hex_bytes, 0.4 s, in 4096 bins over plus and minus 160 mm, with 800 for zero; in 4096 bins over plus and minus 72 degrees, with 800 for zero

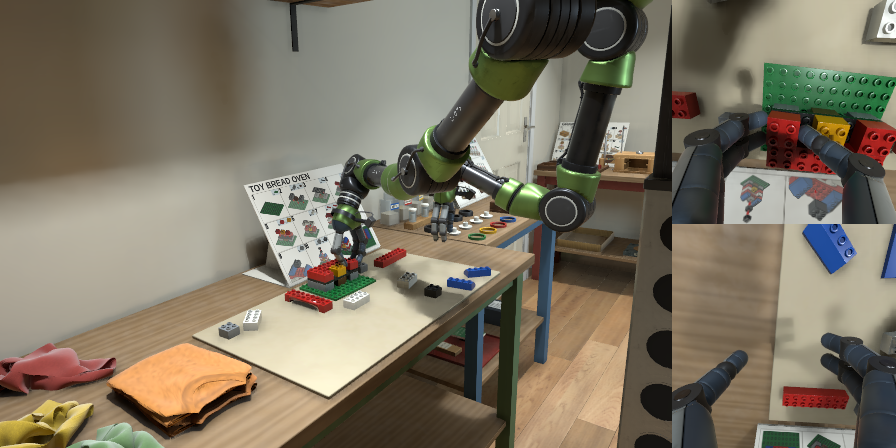R 292 416 1421, 0 100 -1, -48 -1 -88, 74, tips 0 -46 146, 12 45 147, -12 45 147. L 16 450 1307, 3 100 3, -66 4 -75, 29, tips 0 22 144, 12 -24 147, -12 -25 147. Base. Camera 1317, -1 26 97, 100 4 0

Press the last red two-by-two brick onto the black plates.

7FC7FD8038008008006818008008008008008008008008008038856D877C7F7807B5E80081E80D8007EC8018007EF802800800800
